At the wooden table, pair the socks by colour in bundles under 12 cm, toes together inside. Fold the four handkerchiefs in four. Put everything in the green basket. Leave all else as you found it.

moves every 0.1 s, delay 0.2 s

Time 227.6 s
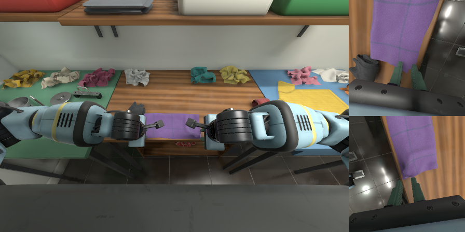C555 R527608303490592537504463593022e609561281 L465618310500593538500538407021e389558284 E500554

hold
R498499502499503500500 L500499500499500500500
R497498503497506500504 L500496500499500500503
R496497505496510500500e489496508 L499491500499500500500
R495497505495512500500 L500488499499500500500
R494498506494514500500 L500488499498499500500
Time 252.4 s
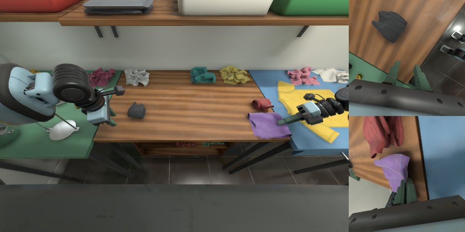C555 R621615322436577501577564500002e636557249 L437599315499599517526517405034e369545268 E500554

R502504500500499503500
R502504499500499502500
hold
hold
hold
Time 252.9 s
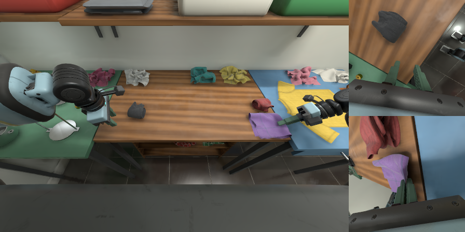C555 R622617321433574499574567501002e635559251 L437599315499599517526517405034e369545268 E500554

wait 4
R500500500500500501513
R499499500
R498498500
R497497500
R497497501
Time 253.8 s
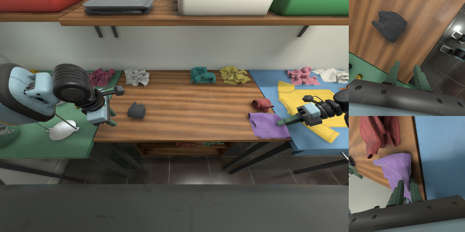C555 R622617321432574499574568501015e635559251 L437599315499599517526517405034e369545268 E500554

R498499500
R499500500
hold
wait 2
R504499500
R509499500500500500503
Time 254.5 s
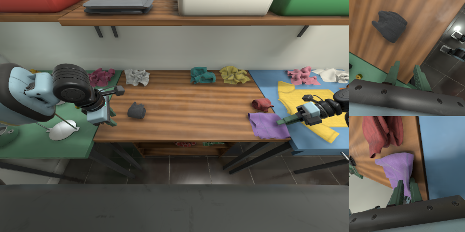C555 R621616321432574499574568501015e635558250 L437599315499599517526517405034e369545268 E500554

R513498500
R515496500
R514495500500500499500
R511493500
R509491501503498496500
